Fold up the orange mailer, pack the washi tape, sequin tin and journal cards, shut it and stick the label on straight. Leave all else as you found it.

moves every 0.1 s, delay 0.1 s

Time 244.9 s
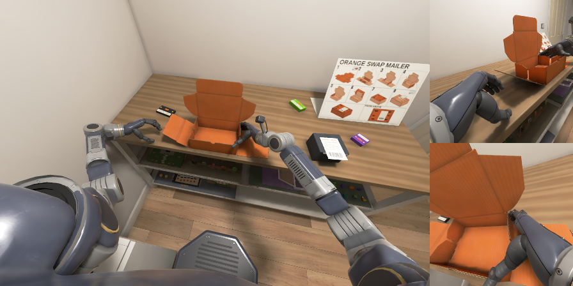C553 R521640366420559513528518594096t518463606i521630607m503630608r487631604l470624585e588614263 L424643372567574501452544424050t515486625i521421625m504421625r488420622l472418609e414614289 E512553

Ri500496503
hold
Rt483507504 L500500500
L500500501
hold
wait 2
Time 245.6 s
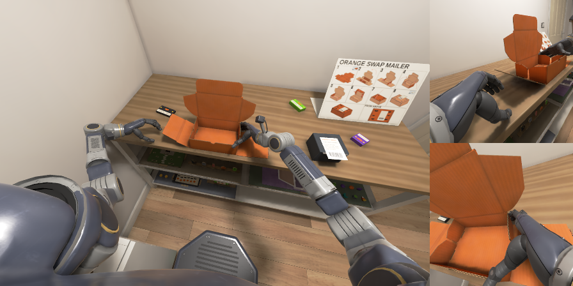C553 R521640366420559513528518594096t518463606i521630607m503630608r487631604l470624585e588614263 L424643372567574500452544424050t515486625i521421625m504421625r488420622l472418609e413614289 E512553

L517497500501502500500
L533493500503505501500
L535485500508510502500
L529476500512514503500
L527473500514516502500
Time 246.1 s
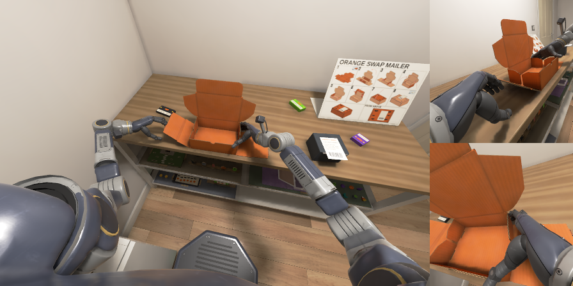C553 R521640366420559513528518594096t518463606i521630607m503630608r487631604l470624585e588614263 L437637372565576500441550437050t515486625i521421625m504421625r488420622l472418609e418616289 E512553

L528474501515518502500e500491513
L531477501515519501500
L533481501515520501500
L535487501515520501500
L535491501516518502500
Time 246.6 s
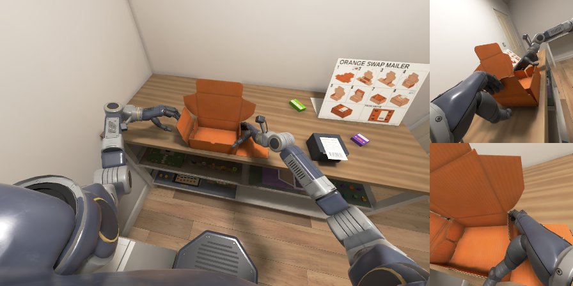C553 R521640366420559513528518594096t518463606i521630607m503630608r487631604l470624585e588614263 L454626372562578499423560478050t515486625i521421625m504421625r488420622l472418609e420611298 E512553

L530495503520512503500
L524498505524507503500
L524501507524507507500i501498500
L527502508522508512500
Ri499495502 L527504507520504517500
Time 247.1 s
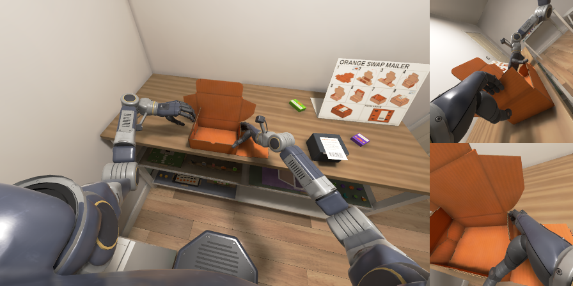C553 R521640366420559513528518594096t518463606i521630607m503630608r487631604l470624585e588614263 L468625376554582521416551517049t515486625i522423625m504421625r488420622l472418609e425611300 E512553

L523507504520500520500i500496500
Rt483507504 L519511502520496520500e503514484
L515514502520492518500
Ri499496503 L512518502521490516500i499498501
L509521502520490513500
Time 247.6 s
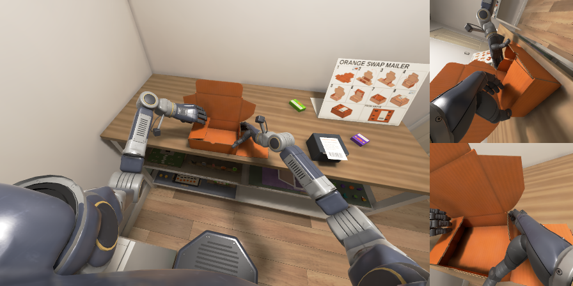C553 R521640366420559512528518594096t518463606i521629607m503630608r487631604l470624585e588614264 L477631379521580556403511521051t515486625i521419625m504421625r488420622l472418609e428620291 E512553

L504514502513493507500
L501506501t500499500
Li501500500r500502500l500502500
Lt500493499i501503499m500502499r500505500l500505500
L499503501500500501500t501485498i501508499m500504499
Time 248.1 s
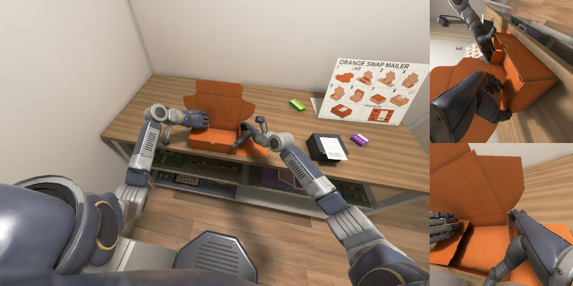C553 R521640366420559512528518594096t518463606i521629607m503630608r487631604l470624585e588614264 L478634380512574566401503515052t515487624i520418626m504421625r488422622l472421609e430623285 E512553

L499512504504498502500t502471494i500516498m500508499
Ri500497503 L500520506507497502500t504458487i500523496m500510498
L500520504504498502500t505461486i500520496m500509498
Rm501500501 L501517501500500500500t508462484i500520494m501511497r500504500l500504500
Ri501495504 L502514499498503498500t509466485i500517495m501510498r500509500l500509500
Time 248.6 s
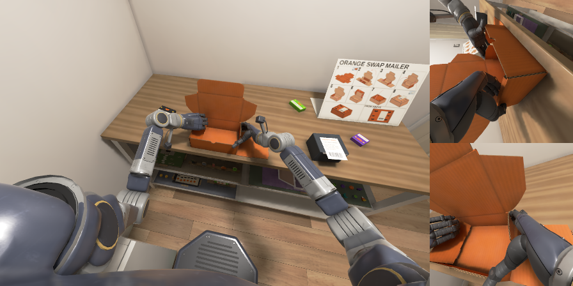C553 R522640366420559513529518594096t518463606i520631606m503631607r487631604l470624585e588615264 L475639384507568573401499511016t509466620i521436623m504435622r488426622l472424609e432625282 E512553

L502511498497506496500i499515495m500508498r500509500l500509500
Rm501499501 L503508497497510492500t510471487i499513496m500506499r500508500l500508500
L503506497497513489500t511472487i499512496m500506499r500506500l500506500
Ri501495503m501499501 L502504497496514488500t511472487m500507499r500505500l500505500
L502503497496514488500t511472486i500514494m500508498
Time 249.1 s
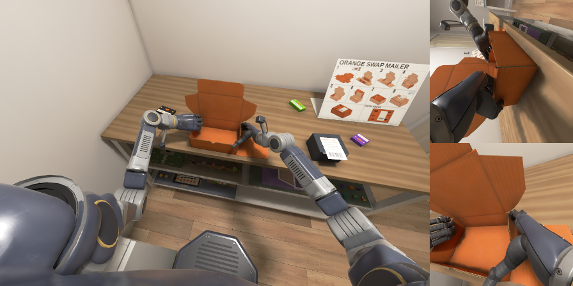C553 R521640366420559514529518594096t518463606i520630607m504631608r487631604l470624585e588615264 L473640383528567568404514526003t508459619i520442623m504440623r488438622l472437609e430623285 E512553

Rt483507503i502495503 L501502497497514489500r500506498
L501501497498513489500t511473486i500515493m501509496r500507497
L502501497498509493500
L503500497t511474487
Rt483508504 L504500496499502499500i500516493m500510495
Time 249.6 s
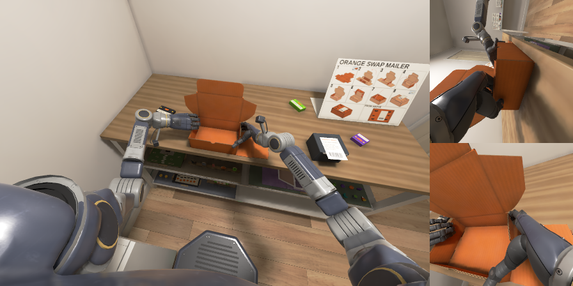C553 R521640366420559513529518594096t518463605i521629607m504631608r487631604l470624585e588615263 L472640383548563561413528540002t508458619i520441623m505440624r487438622l472438609e428619290 E512553

hold
L504502497499501500500t510477489i500514494m500509496r501506498
Ri500496503m500499500 L506508497500496505500t509482493i500511495m500507496r501505498
Rt483508505 L507515497501490510500t508486495i500509496m500507497r501504499
L508521497500489511500t508489497i500508497m500506497
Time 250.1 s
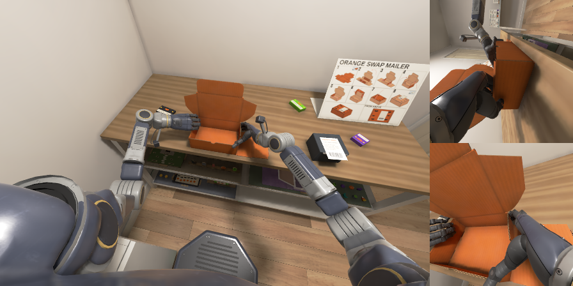C553 R521641366420559513529518594096t518463606i521630607m504631608r487631604l470624585e588615264 L472640383538565566408521533002t508458619i521441623m504440624r488438622l472438609e429622287 E512553

L508525498498492510500i500505498m500503499
Rt483508504 L506522500498496505500t509489497i500504499r500503499
L504516500i500501499m500500501
L504517499498500501500t509489497i500502500m500501500r500502499
Rm500498500 L504519499
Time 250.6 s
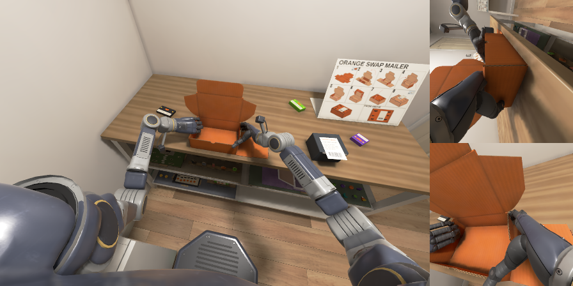C553 R521641366420559513529518594096t518463606i521630607m504631608r487631604l470624585e588614264 L473645384526568569404512524005t508462621i521442623m504441624r488440621l472438609e430624284 E512553

L503520499t508489497
L503521499
Rm500499501 L503521500t508486496i499504499m500504499
Ri500494503 L503521500
hold
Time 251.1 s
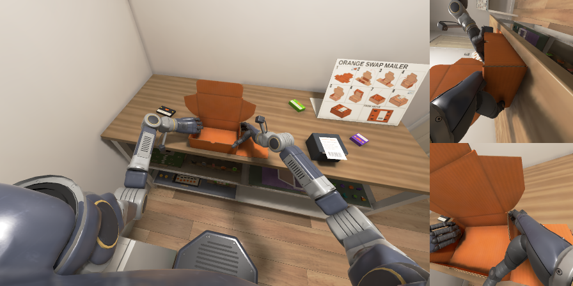C553 R521641367420559513529518594096t518463606i521630607m504630608r487631604l470624585e588614265 L473646384525570567404512524004t508462622i520443623m504442624r488441621l472438609e430624285 E512553

hold
L502512500501506496500
L501506500501509493500
L500507500502507493500
Rt483508504 L500510500
L501513499
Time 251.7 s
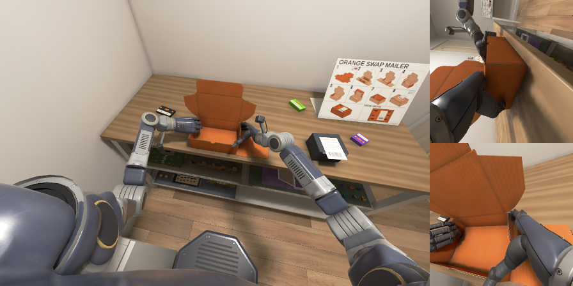C553 R521640366420559513529518594096t518463606i521629607m504630608r487631604l470624585e588614264 L473645383534568565406518530005t510464622i520444623m504443624r488441621l472438609e429623286 E512553

Rm500500501 L501516499
L501519499
L501522499
Ri500496504m501499501
L501522499502504498500
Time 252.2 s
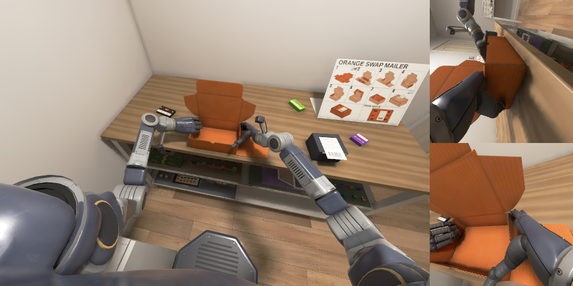C553 R521641367420559513529518594096t518463606i521630606m504631608r487631604l470624585e587614265 L473646384533569565406519529005t509464622i520444623m504443624r488441621l472438609e429623287 E512553

hold
hold
Ri499494504 L502516500503499504500e501505491
Rm500499500 L504511500504494508500e502508486
L505509500504494507500r500501500
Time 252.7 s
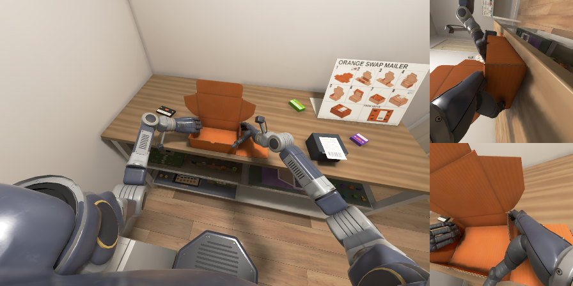C553 R521640367420559513529518594096t518463606i521630607m504631609r487631604l470624585e588615264 L473646383527570566404513525005t509462622i520443624m504442624r488441621l472438609e429624285 E512553

Ri500494503 L505508500503495505500t508485495i500505498m500504499
L504511500i500505499
L503514500
L503517500500500500500
L503520500
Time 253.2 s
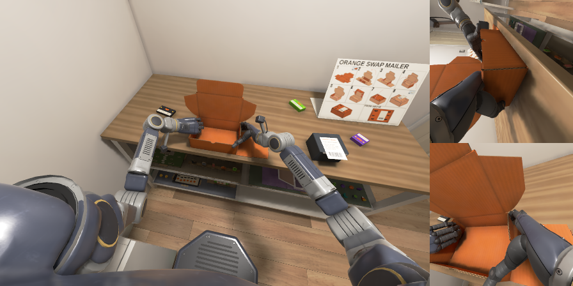C553 R521640366420559513529518594096t518463606i521630607m504630608r487631604l470624585e588614264 L473646384518569570402507519004t509462622i520444624m504443624r488441621l472438609e430625282 E512553

L503523500
L503525500
L503525500
hold
hold
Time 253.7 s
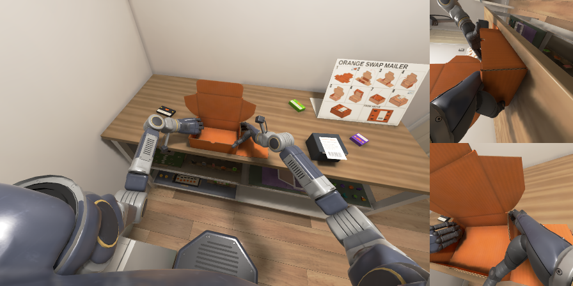C553 R521640367420559513529518594096t518463606i521630607m504631608r487631604l470624585e588614265 L473647384517570569402506518004t509462622i520444624m504442624r488441621l472438609e430625283 E512553

L502517500501504497500
L501510500501507495500
L501506500502507494500r500502500
Ri500495504 L500504500502506494500
L500507500
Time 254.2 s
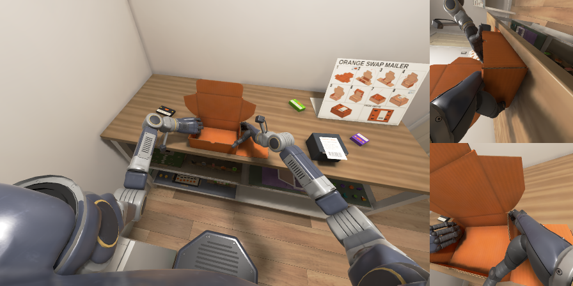C553 R521640366420559513529518594096t518463606i521629607m504630608r487631604l470624585e588614264 L473646383523570568403511522005t510465623i520445624m504444624r488442621l472438609e429624284 E512553

L500511500501504497500t506483494r500502499
L500515499
L500519500
Ri500495503 L500522500
L500525500r500501500
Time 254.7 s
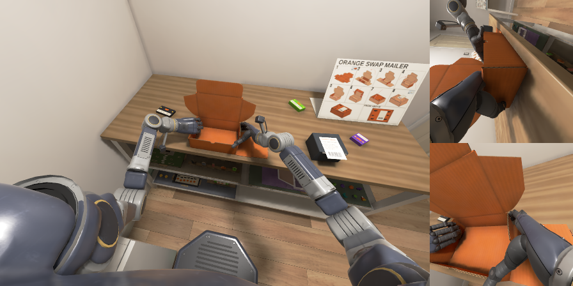C553 R521640367420559513529518594096t518463606i521630607m504630608r487631604l470624585e587615265 L473646384524569568403512523005t510465623i520445623m504444624r488443621l472438609e429624285 E512553

hold
Rm501499500
hold
hold
L498515501502509494500t507486496i500501499m500501500
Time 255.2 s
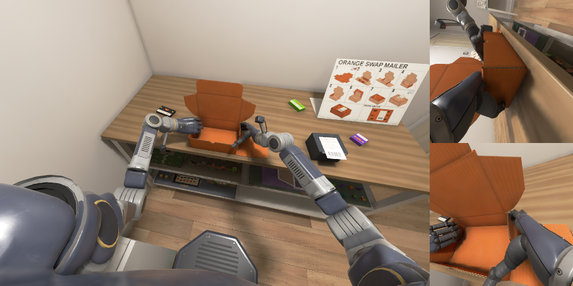C553 R521640367420559513529518594096t518463606i521630607m504630608r487631604l470624585e587615265 L473646384524570567403512522005t509464622i520445624m504444624r488443621l472438609e429624285 E512553

R497509501 L497506502501514490500t507488497
R497508499i500494503m500499500 L495497503502515487500t507488497i501500500
L494490503502514487500t506488497i500499500m500500499
R497507497i500495503 L496490502503510491500t503491498m500501500
R498506495m500500501 L498492501
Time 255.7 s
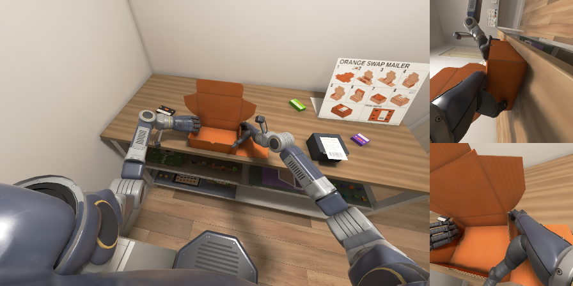C553 R521640365420559513529518594096t517463606i521628607m504630608r487631604l470624585e588615262 L473644383544566560411524539009t514466624i520442624m504442624r487442622l472438609e427619290 E512553

Lt500491498i500502500
Ri499496503 Lt499491497m500502499
hold
Rt484508503
L498499500500501499500t498490497i500503499
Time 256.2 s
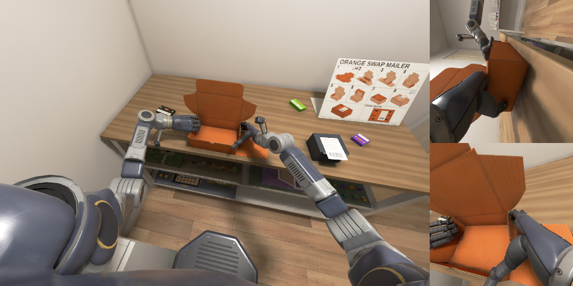C553 R521640365421559515530517594096t516464606i522630607m504631608r487631604l470624585e587615262 L473643383545565561412524540010t514467624i520441624m504442625r487442622l472438609e427620290 E512553

L500505500500495505500
L502511500501489510500i500504499
Ri499495504m500499501 L503511499501492507500t498493498i500502499m500502499
Rt484507503 L502512499501497503500t499493498i500503499m500503499
L502514499t499493498
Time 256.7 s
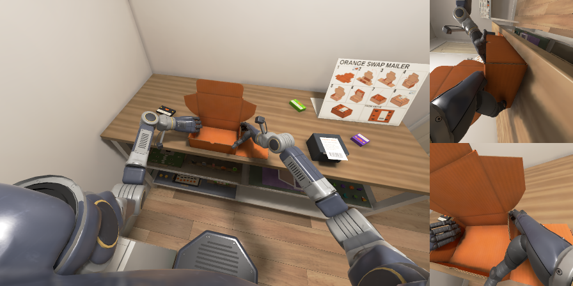C553 R521640365421559514530518594096t516464606i520632606m503632608r487631604l470624585e588615263 L473645384532568566406515530006t512463623i521443624m504442625r487441622l472438609e429622286 E512553

Ri500493505 L502516499501499501500t504491498i500502500m500503499r500502499
Ri500492505m501497501 L502518499
L502520499502499501500
Ri500491506 L502520499502499501500i500503499
Ri501491506m501497501
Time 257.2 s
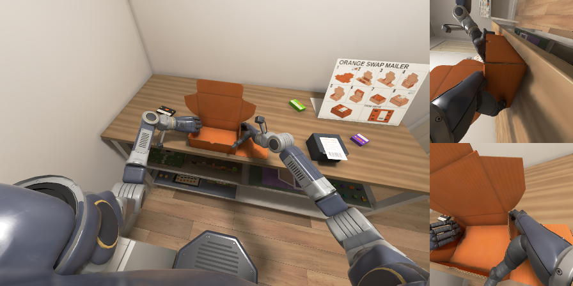C553 R521640366420559514529518594096t516464606i520632606m503631608r487631604l470624585e587615264 L472646384531570565406515529005t512462623i521442625m504442625r487440622l472437609e429622288 E512553

Ri501490506
Rm501497501
R499507498t484507503i501490506 L503518499
R499503499i501490506m502497502 L502512499503501499500
R499500500i501490506 L502506499503503498500t504494498i500502499r501502499
R500498501i501490506 L501499499503503497500
R501498502 L500493499503503496500i500501500
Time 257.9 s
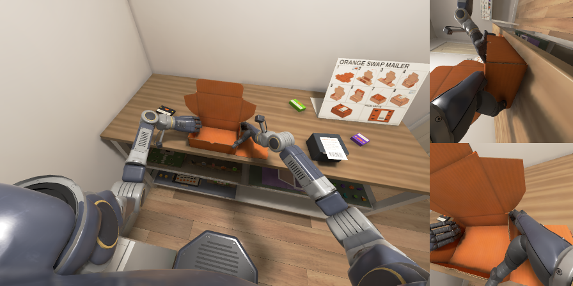C553 R521639365421559513530519594096t513464606i520628608m504629609r487631604l470624585e588614263 L473645383534569563407517532006t513464624i521443624m504443625r488441621l472438609e428621287 E512553

R502498503 L500493499502502496500t503493498m500501499r500499500
R503499503t490506504i502496503 Lm500501500
R502500502t493506504i501498502m499501499 Lt501494499
Rt495506504i501499501m499502499 Li500501500
Rt497505503i501499500
